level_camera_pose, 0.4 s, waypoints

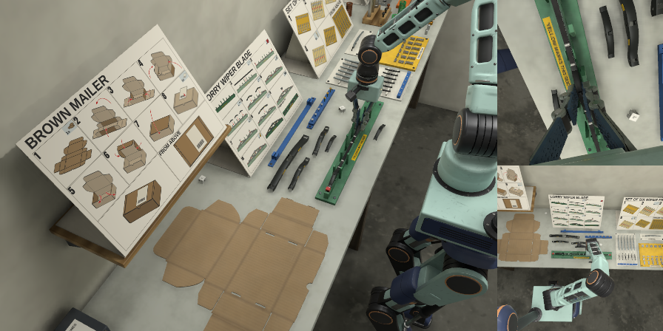R 301 1019 1115, 0 100 0, -89 0 46, 10. Base. Camera 1926, -5 73 68, 100 7 0
R575755529500600500411500546010 B500500500

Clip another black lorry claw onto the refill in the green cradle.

R575754529500600500411500546000
